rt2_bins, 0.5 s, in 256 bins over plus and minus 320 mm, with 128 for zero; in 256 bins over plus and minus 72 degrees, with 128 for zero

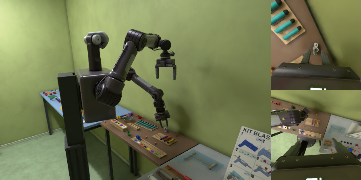R 503 1 487, 0 0 -100, 57 -82 0, 110. L 579 170 54, 25 7 -97, 93 -28 22, 35. Base. Camera -94 -1100 741, 32 91 -26, 94 -34 -5

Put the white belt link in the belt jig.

0 128 128 128 128 128 128 0 129 128 122 128 128 128 174 128 128 128
